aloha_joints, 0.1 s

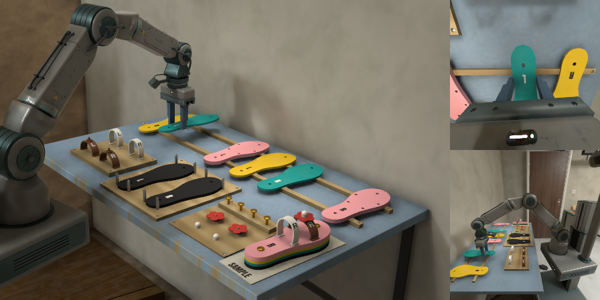R joints 1 39 2 78 -1 62 9, 658 1 61, 0 0 -100, 14 99 0, 46. Torso joints 394. Base. Camera -775 -1236 719, 75 55 -37, 60 -80 3
[0.018, 0.688, 0.033, 1.366, -0.025, 1.089, 0.155, 0.42, 0.394, 0.000, 0.000, 0.000]

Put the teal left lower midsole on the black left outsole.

[0.052, 0.561, 0.029, 1.525, -0.019, 1.057, 0.128, 0.40, 0.394, 0.000, 0.000, 0.000]
